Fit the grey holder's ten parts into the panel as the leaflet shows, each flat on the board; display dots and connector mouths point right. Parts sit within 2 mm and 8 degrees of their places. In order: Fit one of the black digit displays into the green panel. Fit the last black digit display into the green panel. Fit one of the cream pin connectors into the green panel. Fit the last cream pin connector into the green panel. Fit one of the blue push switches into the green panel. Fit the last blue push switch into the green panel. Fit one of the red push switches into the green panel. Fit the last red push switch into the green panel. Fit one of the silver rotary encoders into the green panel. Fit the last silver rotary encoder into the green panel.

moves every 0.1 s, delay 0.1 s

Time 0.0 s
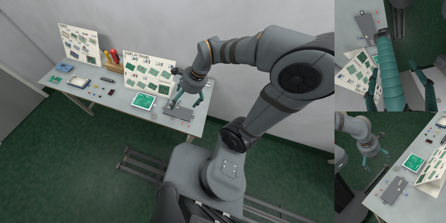C562 R517636339480598500520505402128e560538293

hold
B500504500
B500515500
B500530500
B500543500
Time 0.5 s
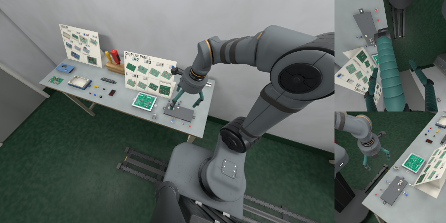C562 R516636339479598501520505402128e559538294

B501553500
B501557500
B500557500
B500553500
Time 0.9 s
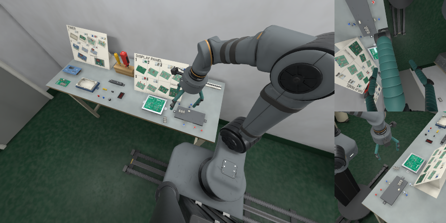C562 R517636339480598500520505402128e560538293

B500545500
B500534500
B500519500
hold
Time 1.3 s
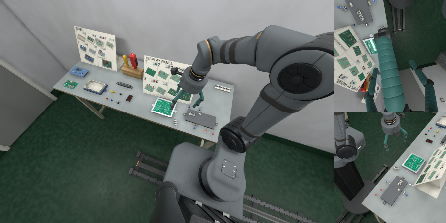C562 R517636339480598500520504402128e561538293

hold
hold
hold
hold
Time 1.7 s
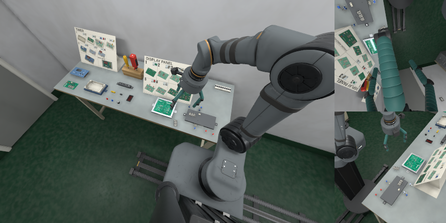C562 R517636339480598501520505402128e560538294

hold
hold
hold
hold
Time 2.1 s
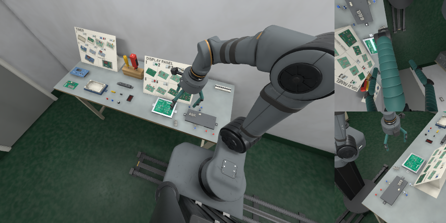C562 R517636339480598501520505402128e560538294

hold
Re501504498
R500499500e502508497
Re502509496
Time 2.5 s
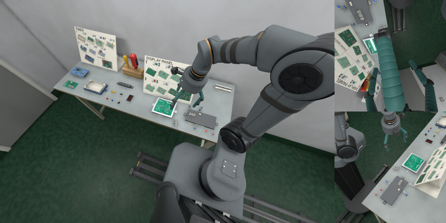C562 R517634339480598501520505402128e561538293

Re502509497
Re502511497
Re502513496
Re502515496
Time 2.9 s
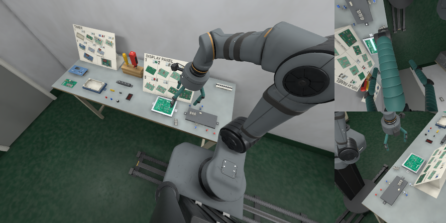C562 R517629339480598501520505402128e562538291

Re502516496
Re502518496
Re502519497
Re501520497
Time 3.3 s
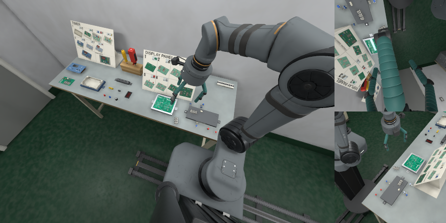C562 R517621339480598501520505402128e563537289

Re501520498
R500500500e500520499
Re500520499
Re499520500
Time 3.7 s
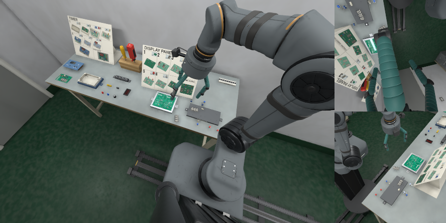C562 R517612339480598501520505402128e563537288

Re499520501
Re498520501
Re498520502
Re498520503
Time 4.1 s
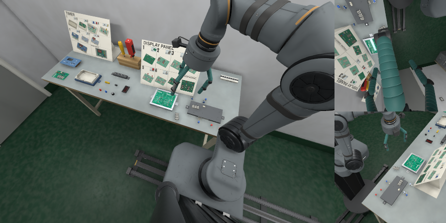C562 R517603339480598501520505402128e563537288

Re497520503
Re496520504
Re496520505
R500501500e496520505
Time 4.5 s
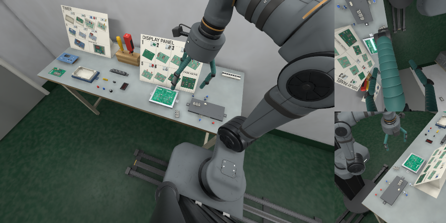C562 R517594339480598501520505402128e561537290

Re495520506
Re495521507
Re494521508
R500501500e494520508
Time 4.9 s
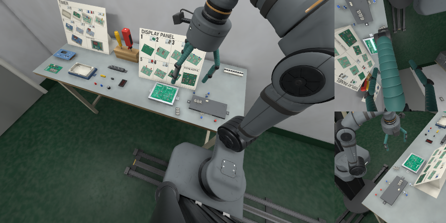C562 R517585339480598501520505402128e559538292

Re494516507
Re495512506
Re496510505
hold
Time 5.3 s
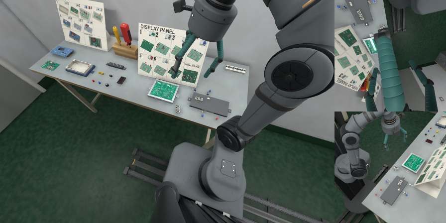C562 R517580339480598501520505402128e557538295

R500501500e497507504
Re497506504
hold
hold
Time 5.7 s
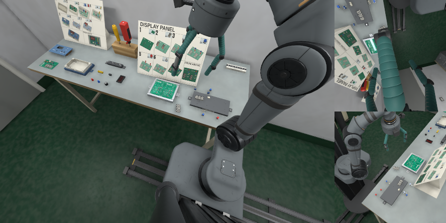C562 R517578339480598501520505402128e557538296

hold
R500507501500500500460
R500516501500500500460
R500528501500501499460
R500539502500502498460
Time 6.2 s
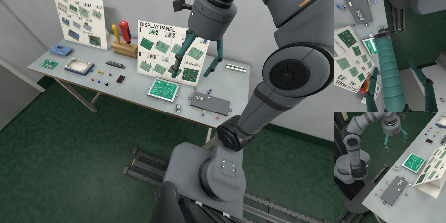C562 R517583339480598500520504402119e558538293

R499550503499504497460
R499557504499506496460
R499559504499508494460
R499559504500509493460
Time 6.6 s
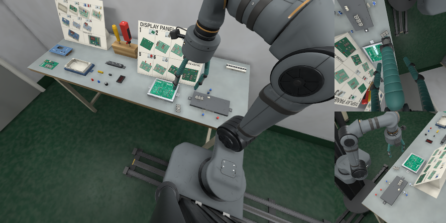C562 R516606341486599499513501401083e558538292

R499555504500510492467
R499549503500510492500
R500537503500508494500
R500525502501504497500
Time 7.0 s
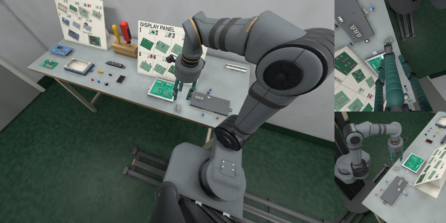C562 R516628342498600499499499400047e551538298

R501513501501502499500
R500505500
hold
hold
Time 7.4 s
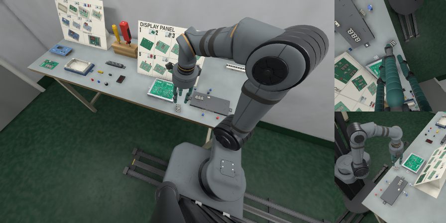C562 R516633343500600500496500400046e550539299

hold
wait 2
R499505501
R498511502
R498520503
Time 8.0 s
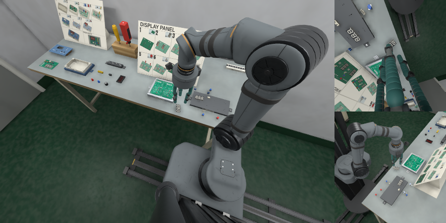C562 R516634343500600500496500400046e550539300

R498527503
R499530502
R499529501
R500524500
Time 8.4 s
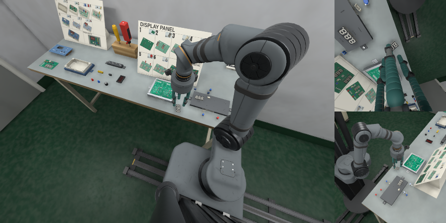C562 R515647344500600499496499400046e545541306

R500518500
R500511500
R500505500
hold
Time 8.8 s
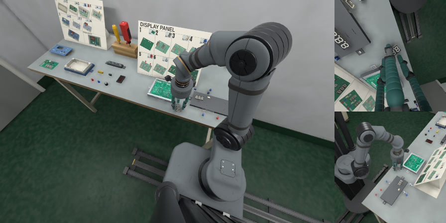C562 R515654344500600500496500400046e543542308

R500500500500501500500
R500500500500501500479
hold
hold
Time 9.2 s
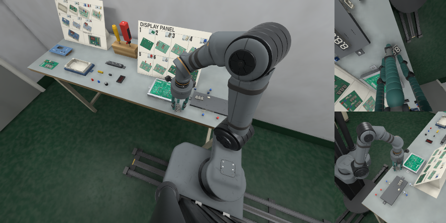C562 R515654344500600500495500400044e543542309

hold
hold
hold
hold
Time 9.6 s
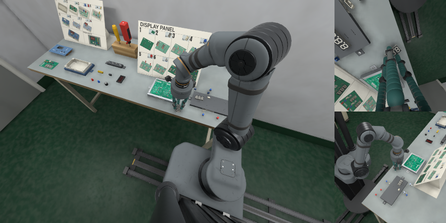C562 R515654344500600500495500400030e543542309

hold
R500500500500500500505
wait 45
R500498500
R500496500
R500493500
R499488501501500500500
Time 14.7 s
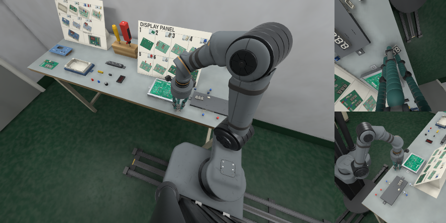C562 R515653344500600500495500400030e544542308

R496479503506500502500
R492471506513502505500
R486470512519504508500
R478474518521506510500
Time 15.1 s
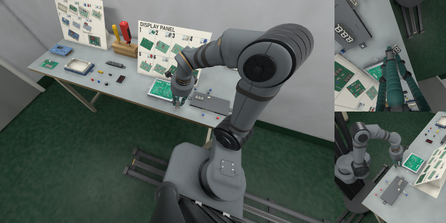C562 R513643346495599514493514401030e551538297

R468480526515507510500e502500494
R462486533507508509500
R459494539500509507500
R458500540496510504500
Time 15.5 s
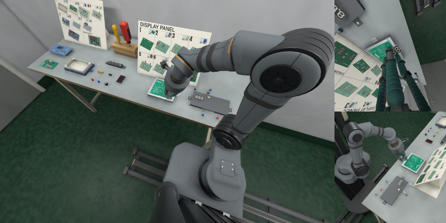C562 R498635358485593533479529407030e545539300

R464507536490509498500
R471511530483507493500e442524551
R476513524480505492500e442529551
R481515517483503492500e453533545
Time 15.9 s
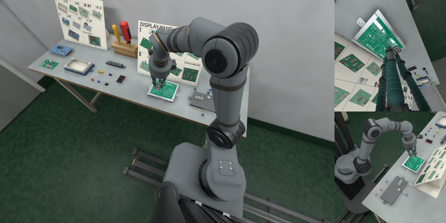C562 R484638373493599514468511406030e521549321

R489516511489502494500
R496513505
R498508501
R499504500
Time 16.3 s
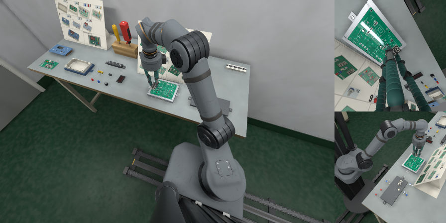C562 R480644377500600500466500406030e513557330

hold
hold
hold
hold
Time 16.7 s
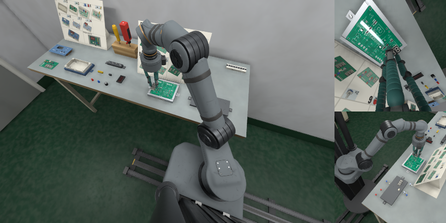C562 R479644377500600500466500406030e513558330

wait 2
R501503500
R501505500
R501506500
R501507500500501500500
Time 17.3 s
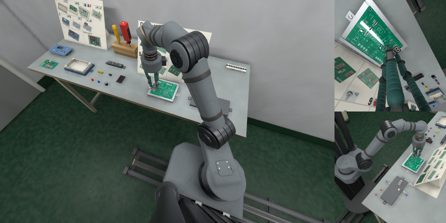C562 R480646377500600500466500406030e513558330

R501508500
R501507500
R500505500
R500503500
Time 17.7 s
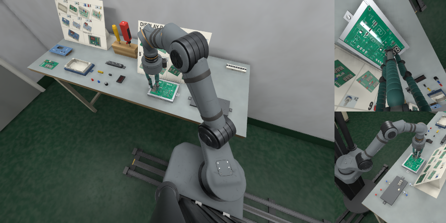C562 R480649377500600500465500406030e513559331

R500502500
hold
R499503500
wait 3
R499503501500499500500
R499503501500500500500
R499503500
